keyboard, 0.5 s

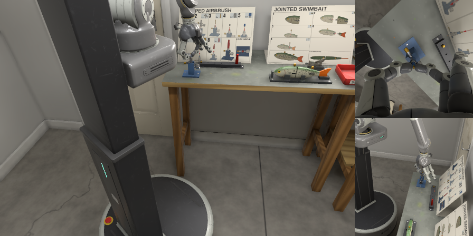R 35 546 1208, 3 100 3, 75 -5 66, 4, tips 0 -16 157, 30 106 172, 0 12 159, -30 108 170. Base. Camera 1471, -4 62 79, 100 7 0

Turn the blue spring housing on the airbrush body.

> a2 w1 q57 x4
